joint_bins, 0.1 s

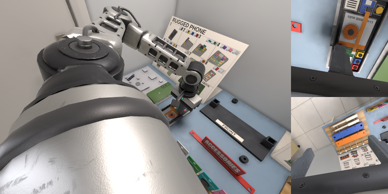R joints 1 130 43 99 -38 115 -143, 273 -296 521, 0 0 -100, 0 100 0, 110. L joints 75 72 -101 119 72 -70 63, 343 303 45, 1 0 -100, -21 98 0, 0. Torso joints 418. Base. Head 66 49. Camera 71 71 508, 26 60 -76, 92 -40 0

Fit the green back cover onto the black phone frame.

128 128 128 128 128 128 128 255 129 133 129 127 131 127 121 93 128 128 128 128 128 128
